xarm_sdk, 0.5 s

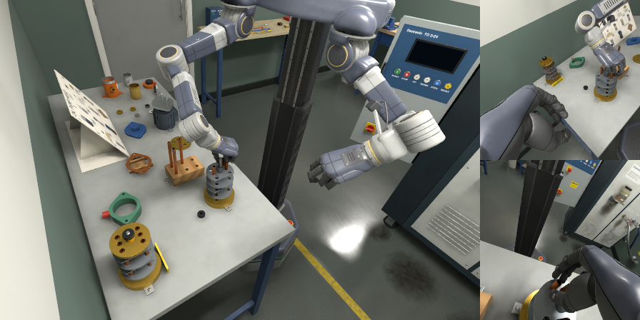R 392 -12 990, -11 -17 -98, -86 50 1, 17, tips 14 31 125, 24 62 126, 6 62 125, -10 40 62, -22 39 57. L 422 330 1150, -22 -27 -94, -77 64 -1, 16, tips 15 -32 124, 24 -62 126, 7 -63 125, -10 -40 66, -21 -39 59. Base. Camera 958 414 1613, -64 -40 -66, -59 81 8
right.set_servo_cartesian([391.7, -11.6, 990.3, 179.3, -11.5, -120.0])
right.set_gripper_position(146)
right.move_thumb(14.4, 30.6, 124.8)
right.move_index(23.5, 62.3, 126.1)
right.move_middle(6.3, 62.1, 125.4)
right.move_ring(-9.9, 40.0, 61.8)
right.move_little(-21.8, 39.2, 56.7)
left.set_servo_cartesian([422.0, 330.4, 1150.4, -179.6, -20.0, -130.2])
left.set_gripper_position(140)
left.move_thumb(14.8, -31.7, 124.5)
left.move_index(24.2, -62.3, 125.8)
left.move_middle(6.8, -62.6, 124.8)
left.move_ring(-9.6, -40.3, 65.9)
left.move_little(-21.2, -39.1, 59.3)
base.move(0.0, 0.0, 0.0)

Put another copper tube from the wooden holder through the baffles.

right.set_servo_cartesian([394.0, -11.9, 1013.8, 179.2, -11.7, -120.7])
right.set_gripper_position(145)
right.move_thumb(14.6, 30.9, 124.8)
right.move_index(23.4, 62.9, 126.1)
right.move_middle(6.3, 61.4, 125.5)
right.move_ring(-9.9, 39.9, 65.7)
right.move_little(-20.8, 38.8, 59.0)
left.set_servo_cartesian([424.6, 305.6, 1145.9, -179.8, -19.9, -130.4])
left.set_gripper_position(165)
left.move_thumb(14.8, -29.7, 124.5)
left.move_index(24.2, -63.3, 125.8)
left.move_middle(5.8, -63.6, 125.8)
left.move_ring(-9.6, -40.5, 65.9)
left.move_little(-21.0, -39.1, 59.3)
